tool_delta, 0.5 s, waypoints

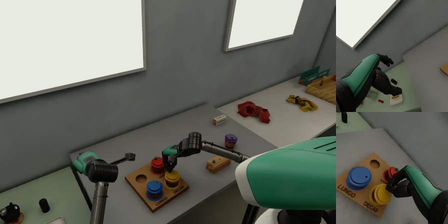R 28 749 720, 0 100 0, -72 0 70, 0, tips 15 42 124, 24 51 125, 6 49 124, -10 40 62, -21 39 56. L -258 640 589, -22 94 27, 59 34 -73, 80, tips 15 1 124, 24 -94 125, 7 -94 125, -10 -40 66, -22 -39 59. Base. Camera 852, 1 54 84, 100 -3 0

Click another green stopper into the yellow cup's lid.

R500503530506499500500t501512496i499496499m500495498r500502496l500502497 L500504499500500500501t500500500i500500500m500500500r500500500l501500500 B500500500
